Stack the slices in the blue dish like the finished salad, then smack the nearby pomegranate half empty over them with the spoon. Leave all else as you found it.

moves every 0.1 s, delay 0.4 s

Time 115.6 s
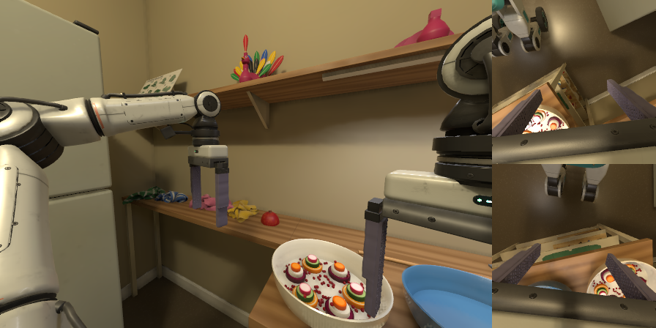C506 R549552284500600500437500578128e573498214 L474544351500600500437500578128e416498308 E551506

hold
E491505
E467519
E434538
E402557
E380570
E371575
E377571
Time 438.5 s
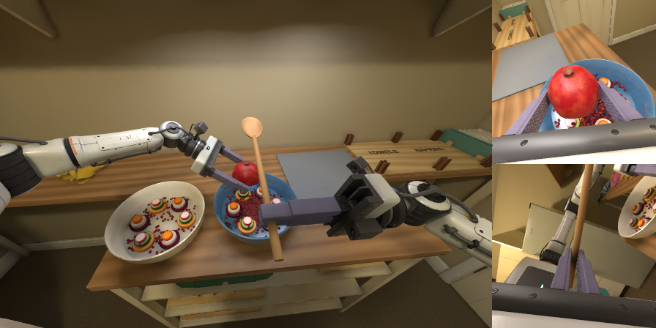C538 R504552288401499489497597523011e621565240 L502598349584553491486506401090e394548302 E515538

R500500500
R499488498503500500500 L501505499
R494450495510498501500 L501522500500500498500
R493449495507497500500 L501512501500500496500
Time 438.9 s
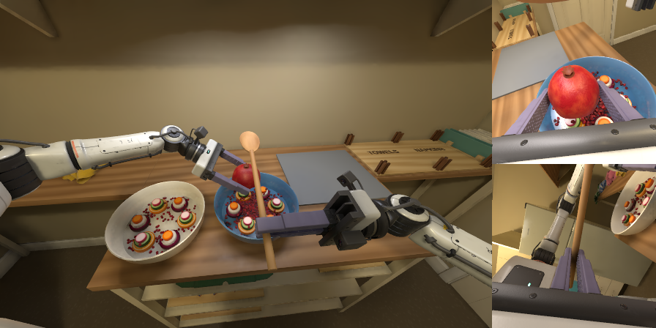C538 R503566289401499489497599516011e619571240 L502595349584553491486506401090e393546302 E515538

R503535505482498497500 L502440502499500496500
R514591511467500497500e495527489 L503400503500500499500e496458500
R511507502497500502500e502501496 L505491502e504492504
R502421496524501501500 L506579502e511536505
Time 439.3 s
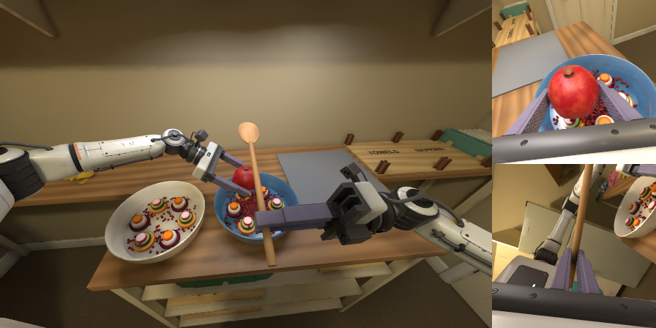C538 R501556288401500488497597523011e620567242 L502600349585552491486506401090e393549302 E515538

R499486502502501496500 L502519503e504512502
R504583509470500494500 L502419502
R511528502490500500500 L505470501
R511422495525500504500 L507579501e512531506
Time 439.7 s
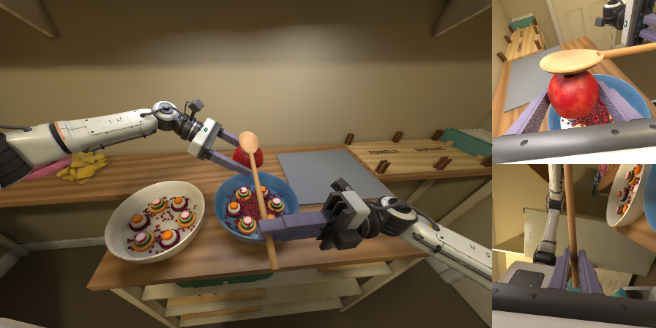C538 R504565290401497486496600508012e618570242 L503582351585552491486506401090e393542303 E515538

R503465501510500499500 L503542502
R496575506473500495500 L502428502
R506546502483500499500 L505451500
R518433495522500503500e511476496 L507568499e511528505
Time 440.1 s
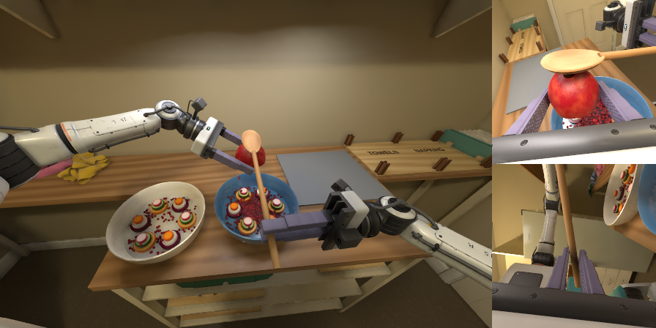C538 R506569291401498486498600504013e618570241 L505581352585552491486507401090e394543304 E515538

R511431498526501501500e511473499 L503590501
R495517500503500499500e498505500 L499525500
R492554501491500500500e492520501 L500483499
R496530500494500500500 L501487499
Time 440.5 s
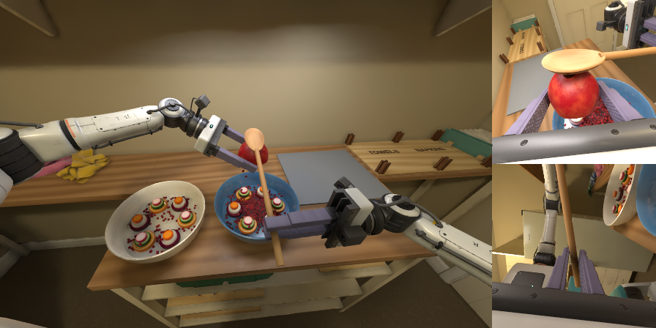C538 R508569292401499486498600502015e619570241 L507578352585552492486507401090e396541305 E515538

R498507500
R499501500
hold
hold
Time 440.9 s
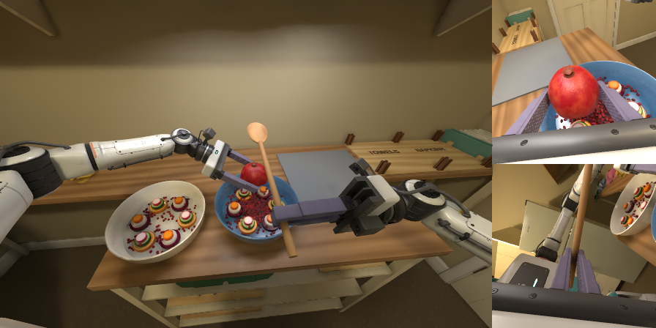C538 R509564292401500487498599517011e620568240 L509595352587549491486506401090e398548305 E515538

R494457496509500502500 L500519500500500498500
R491433493512501503500 L500523500499501495500
R500512500488501498500 L501457500499500495500
R512594509465501496500 L504394501e492454500
